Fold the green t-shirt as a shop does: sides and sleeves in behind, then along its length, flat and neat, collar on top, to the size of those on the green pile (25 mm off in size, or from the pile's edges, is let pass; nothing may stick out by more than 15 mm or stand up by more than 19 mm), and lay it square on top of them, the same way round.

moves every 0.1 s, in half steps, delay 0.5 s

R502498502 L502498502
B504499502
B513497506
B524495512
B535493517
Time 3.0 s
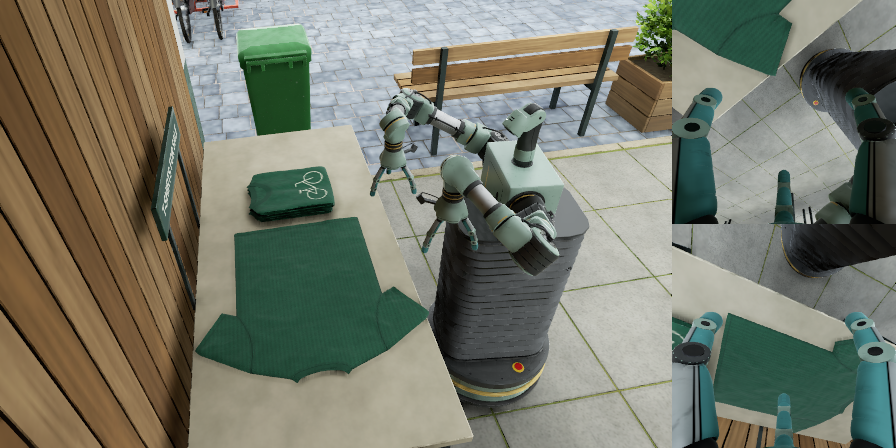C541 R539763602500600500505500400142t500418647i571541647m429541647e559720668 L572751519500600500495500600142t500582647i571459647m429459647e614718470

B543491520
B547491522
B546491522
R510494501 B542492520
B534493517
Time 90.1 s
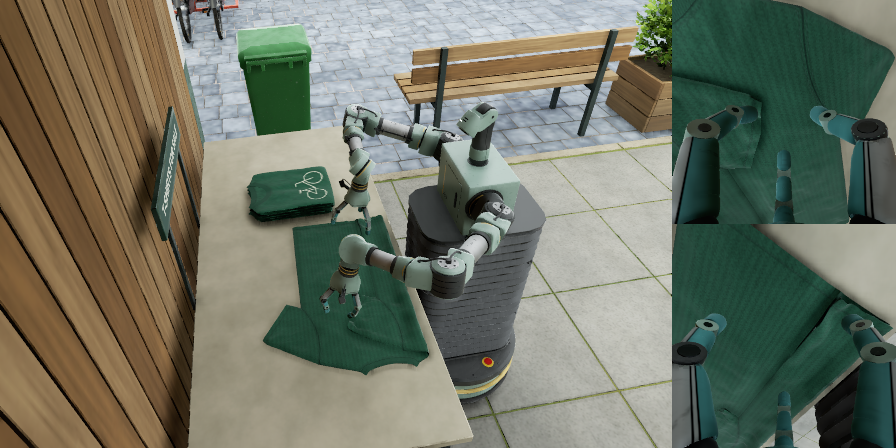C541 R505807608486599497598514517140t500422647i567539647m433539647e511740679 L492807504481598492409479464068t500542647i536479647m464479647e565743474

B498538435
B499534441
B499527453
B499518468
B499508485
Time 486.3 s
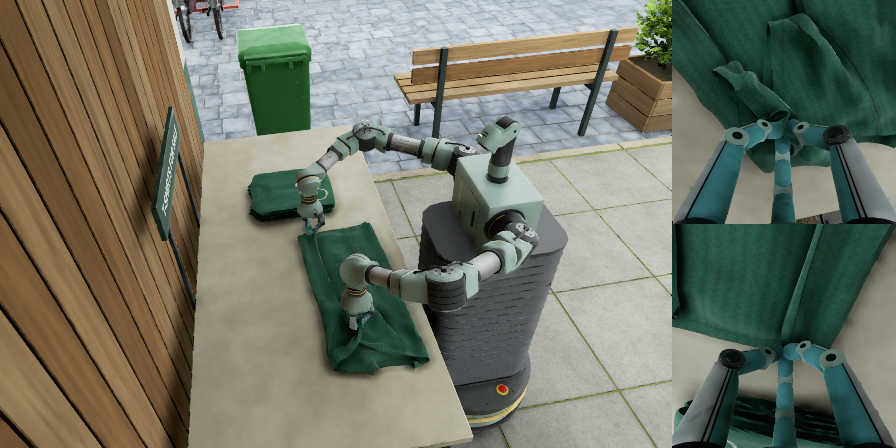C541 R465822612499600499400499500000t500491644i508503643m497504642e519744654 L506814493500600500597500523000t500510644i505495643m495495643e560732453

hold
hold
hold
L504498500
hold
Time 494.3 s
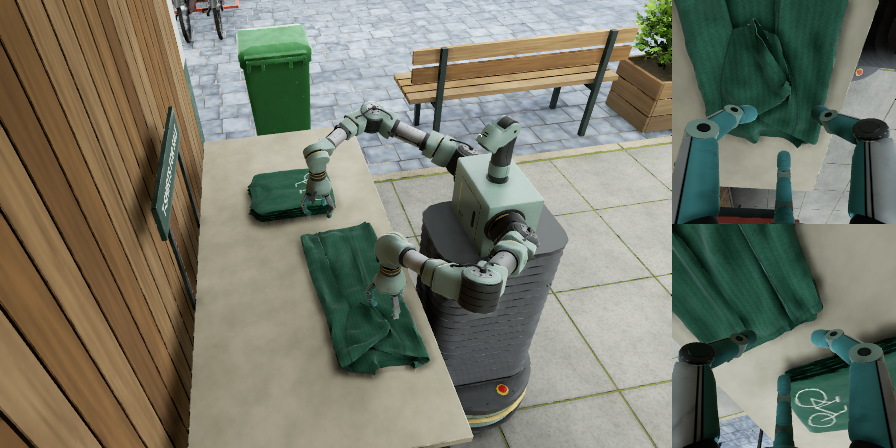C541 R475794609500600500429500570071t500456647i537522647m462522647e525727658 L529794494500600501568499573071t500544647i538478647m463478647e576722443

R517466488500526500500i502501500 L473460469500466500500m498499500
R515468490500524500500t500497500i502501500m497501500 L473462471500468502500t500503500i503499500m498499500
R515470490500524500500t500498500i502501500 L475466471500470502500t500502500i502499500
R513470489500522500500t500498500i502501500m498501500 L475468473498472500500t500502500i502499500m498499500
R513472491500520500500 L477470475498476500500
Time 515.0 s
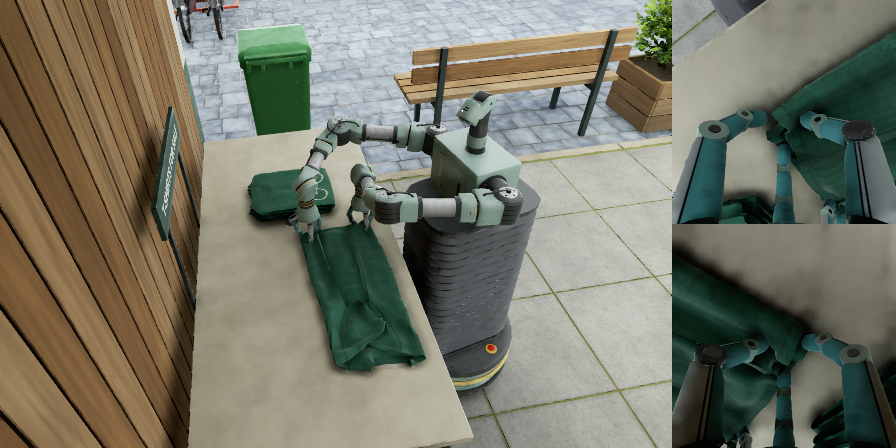C541 R462827611500600499476501597045t500471646i527516647m474515647e495747670 L514827624499600500522500402045t500530646i527485646m473484647e534753558

Rt500511496i489493495m511494495 Lt500492498i493504498m507504498
Rt500504500i497499501m503498501 Lt500499501i498500501m502500501
Rt500502501i499500502m501500502 Lt500502503i501498503m499499503
Rt500504500i497499500m503498500 Lt500500501i499499501m501500501
Rt500505499i495498499m504498499 Lt500499501m501500501
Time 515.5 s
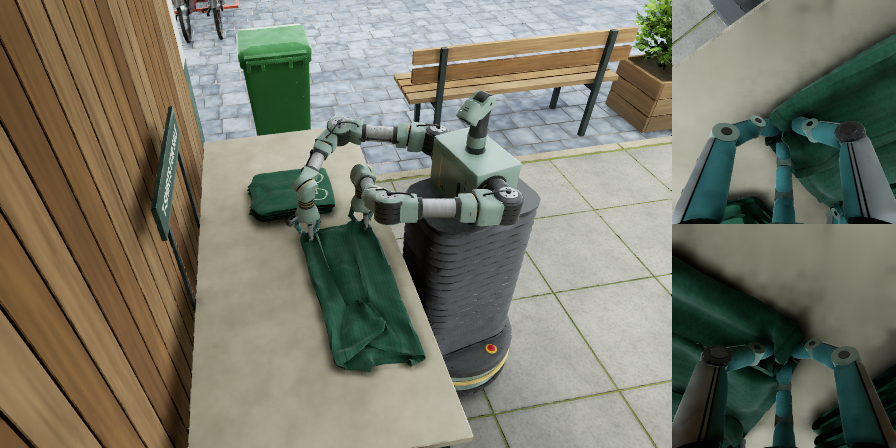C541 R462827610500600500476500597012t500483642i511506640m490506640e495747670 L514827624500600500522500402008t500516642i509495640m491495639e534753558

Rt500505499m504498499 Lt500498500i497501499m503501500
Ri496498499 Lt500493498i492504496m508504496
Rt500506498i494497497m506496497 Lt500490496i488506493m512507493
Rt500513494i485492491m515491491 Lt500483491i479511486m520511486
Rt500518490i480489485m520488485 Lt500482490i478512484m522512484
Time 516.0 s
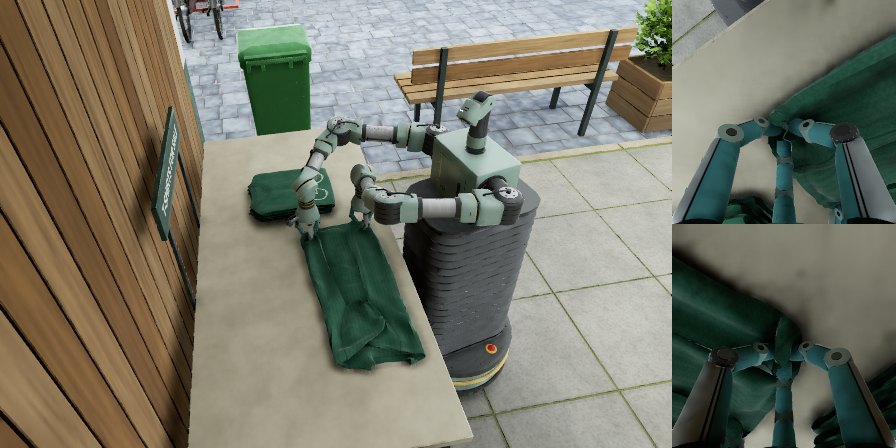C541 R462827611500600500476500597006t500486643i509504641m492504641e495747670 L514827624499600500522500402008t500514643i510495642m491495642e534753558

Rt500520489i477488483m522487483 Lt500482489i477512482m524513482
Rt500520488i477487482m522487482 Lt500481488i476513481m524513481
Rm523486482
Ri476487481 Lm525514481
hold
Rt500520487m523486481
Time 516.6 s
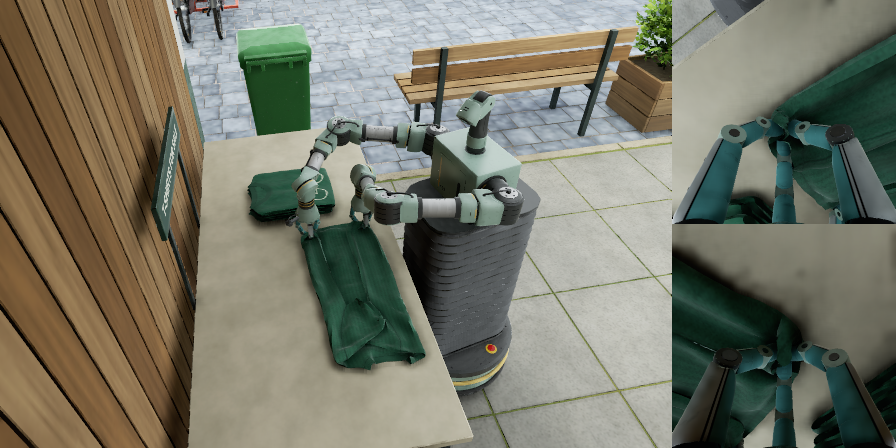C541 R462827611500600500476500597003t500489643i508504642m493504642e495747670 L514827624500600500522500402003t500511643i508496642m492496642e534753558

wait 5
R502498498 L502498498
R505490492 L505490491
R506480485 L506480483
R509468475 L509468475
R512460469 L512460467
R512454465i476487481 L512454463
R512452465 L512454461
R512456467 L512456465
R509462473 L509462471
R508474483 L508474481
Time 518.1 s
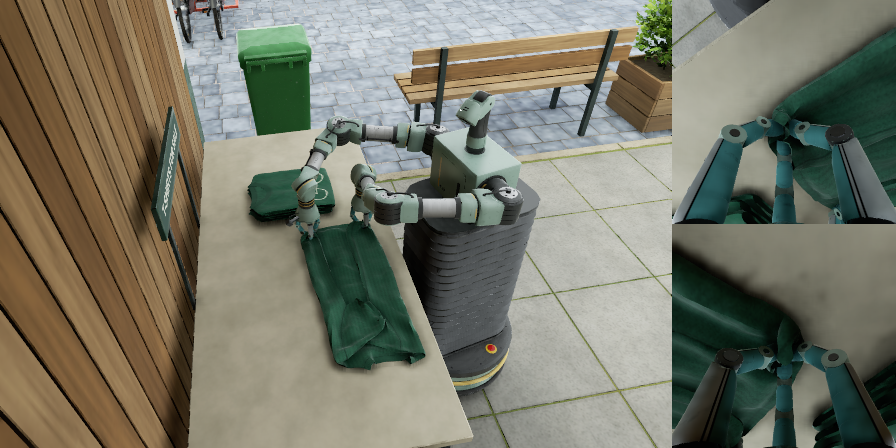C541 R462825609500600500476500597002t500489643i508504642m494504642e495746669 L515825622500600500522500402003t500511643i508497642m492496643e534751556

R505484491
hold
L502496498
hold
hold
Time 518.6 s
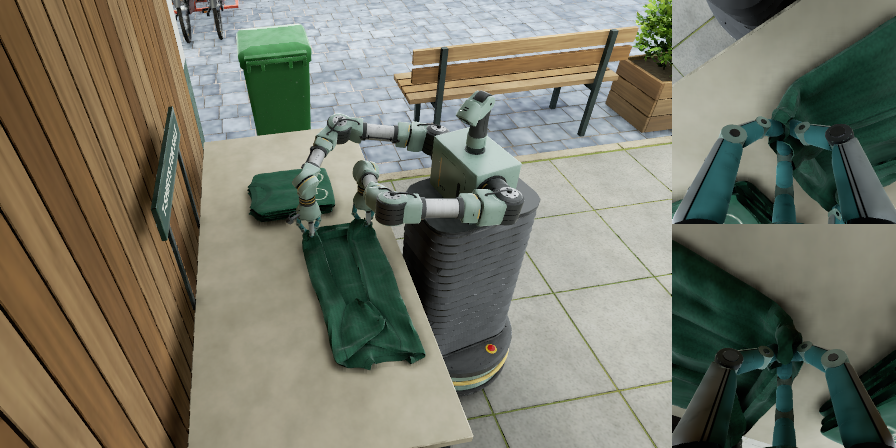C541 R464817603500600500476500597002t500489643i508504642m494504642e495741664 L517817615499600500522500402003t500511643i508497642m492496643e535745549

hold
hold
R504496496
hold
hold
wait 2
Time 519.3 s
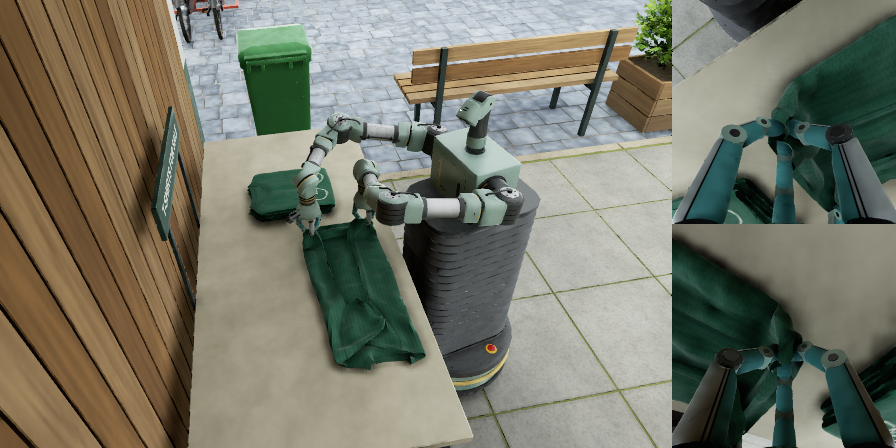C541 R464815601500600500476500597002t500489643i508504642m494504642e495740663 L517815614500600500522500402003t500511643i508497642m492496643e535744548

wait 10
R505490491500500502500 L505490489
R506480481500500504500 L508480479
R510472469 L510472467
R512466461499500506500 L512466461
R513462455499500506500 L513462455
R516458451499500508500 L514458451
R516454449 L514456447
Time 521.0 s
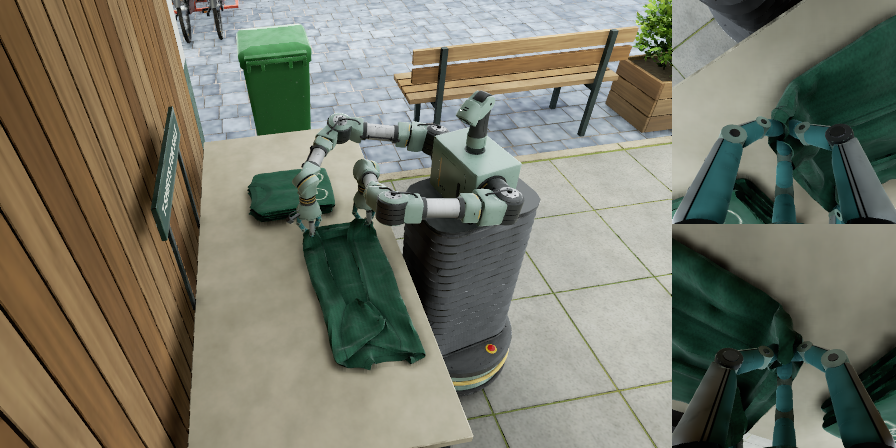C541 R465815601500600500476500597002t500489643i508504642m494504642e495740663 L517815614500600500522500402003t500511643i508497642m492496643e535744547

R516450445499500508500 L516452445
R516448443499500508500 L517450440
R517446440499500508500 L517448438
R517444436499500508500 L520444434
R520444434497500508500 L520442434
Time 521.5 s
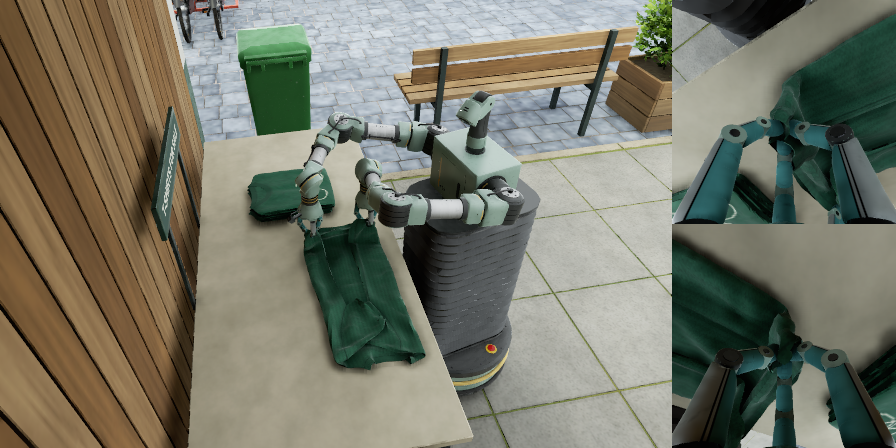C541 R466809594496600499476500597002t500489643i508504642m494504642e496737658 L519809607499600500522500402003t500511643i508497642m492496643e537740540

R520442432497500510500 L520440432
R520440432497500510500 L520440430
R520440432499500510500 L520440430
R520438432499500510500 L520440430
R520440432499500510500 L520440430
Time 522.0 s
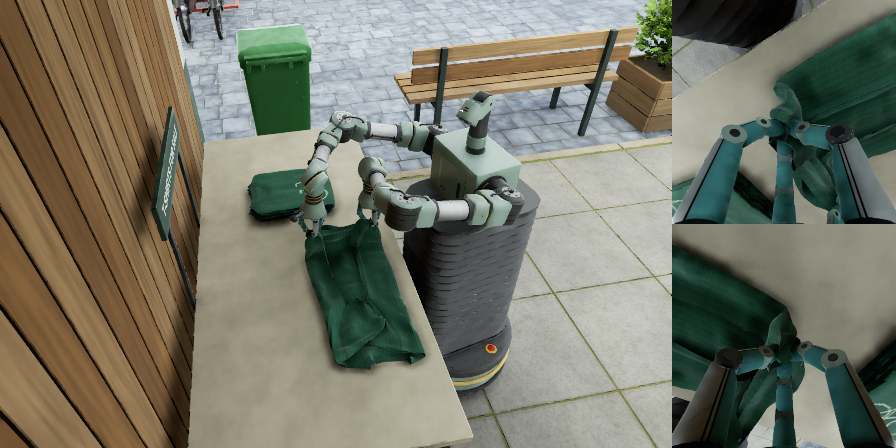C541 R468800583492600499476499597002t500489643i508504642m494504642e498731649 L521800595499600500522500402003t500511643i508497642m492496643e542733528

R518440432499500510500 L520442430
R517442436499500510500 L518442432
R517444438497500510500 L517444436
R517446440497500510500 L517446440
R516448443497500508500 L517448442i475513481
